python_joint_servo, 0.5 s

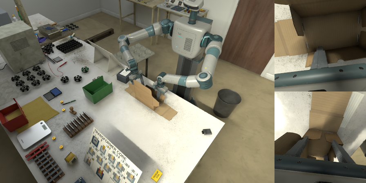R joints 69 43 -83 105 -97 70 -30, 574 -141 870, 0 33 -94, -100 1 0, 91. L joints 82 21 -109 106 76 -67 86, 518 34 818, 1 -7 -100, -3 -100 7, 0. Torso joints 746. Base. Camera 1480 620 2015, -53 -47 -71, -65 76 -1
right.servo_j([1.197, 0.747, -1.445, 1.827, -1.698, 1.215, -0.520])
right.gripper.move(0.091)
left.servo_j([1.429, 0.370, -1.907, 1.846, 1.323, -1.174, 1.509])
left.gripper.move(0.000)
torso.move(0.746)
base.move(0.000, 0.000, 0.000)

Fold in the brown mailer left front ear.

right.servo_j([1.183, 0.722, -1.462, 1.777, -1.673, 1.234, -0.542])
right.gripper.move(0.092)
left.servo_j([1.555, 0.440, -1.870, 1.861, 1.417, -1.208, 1.423])
left.gripper.move(0.015)
torso.move(0.744)
